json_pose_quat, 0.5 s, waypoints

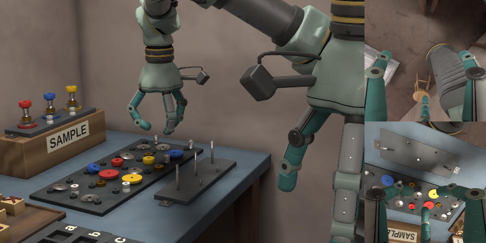R 198 -593 121, 0 0 -100, 97 23 0, 49, tips 0 -33 134, 28 16 134, -28 16 134. L 444 86 258, 0 0 -100, 0 -100 0, 142, tips 0 82 147, 71 -41 147, -71 -41 147. Base. Camera 826 362 468, -56 -78 -28, -81 59 -2
{"right": {"position": [0.198, -0.593, 0.121], "rotation": [0.001, -0.621, -0.784, -0.001], "gripper": 0.049, "thumb": [0.000, -0.033, 0.134], "index": [0.028, 0.016, 0.134], "middle": [-0.028, 0.016, 0.134]}, "left": {"position": [0.444, 0.086, 0.258], "rotation": [0.000, 1.000, 0.001, -0.001], "gripper": 0.142, "thumb": [0.000, 0.082, 0.147], "index": [0.071, -0.041, 0.147], "middle": [-0.071, -0.041, 0.147]}, "base": [0.000, 0.000, 0.000]}

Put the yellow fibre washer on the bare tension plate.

{"right": {"position": [0.267, -0.613, 0.071], "rotation": [-0.002, -0.467, -0.884, -0.002], "gripper": 0.050, "thumb": [0.000, -0.033, 0.135], "index": [0.029, 0.017, 0.134], "middle": [-0.029, 0.017, 0.134]}, "left": {"rotation": [0.001, 1.000, 0.001, -0.001]}}
